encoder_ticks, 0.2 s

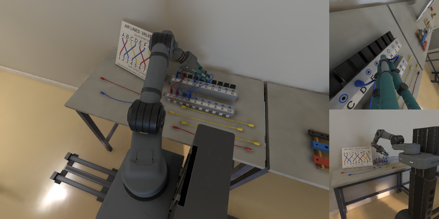R joints 72 10 67 67 -82 74 12, -46 -660 114, -76 -15 -63, -61 -17 78, 18. Torso joints 837. Base. Camera -37 100 800, 19 -54 -82, -95 -32 0
2862,2161,2808,2808,1120,2885,2186,18,837,0,0,2048

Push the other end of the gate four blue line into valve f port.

2860,2164,2820,2816,1114,2872,2210,0,837,0,0,2048
